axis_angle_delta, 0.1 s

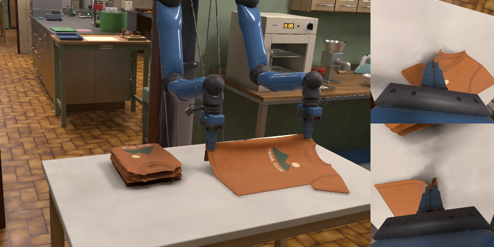R 482 -270 87, 6 -1 -100, -98 18 -6, 5. L 563 167 88, 6 -1 -100, 98 -19 7, 4. Base. Camera 1629 -1239 642, -77 57 -30, 58 81 6

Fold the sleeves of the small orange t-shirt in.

right position: 0.7 -0.2 2.2; rotation: -0.16 -0.99 0.00 2.5; gripper: 0.1
left position: 0.8 -0.1 2.3; rotation: -0.33 -0.94 0.00 2.0; gripper: 0.2
